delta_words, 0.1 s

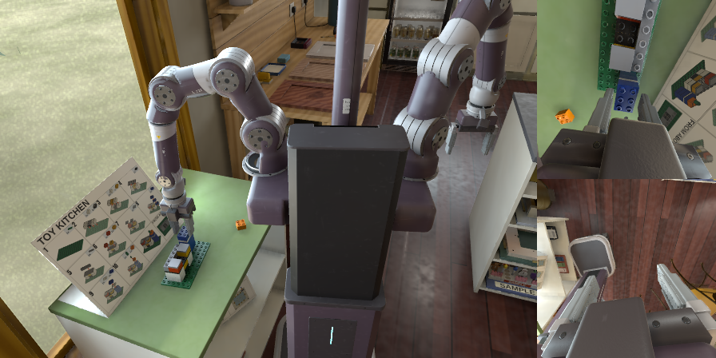R 571 640 963, 0 100 0, 99 0 -12, 94. L -320 848 875, 0 100 0, -98 0 22, 41. Base. Camera 945, -3 60 80, 100 5 0

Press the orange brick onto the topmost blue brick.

R right 0 L right 5 up 13 away 3 cw 1 B500500500
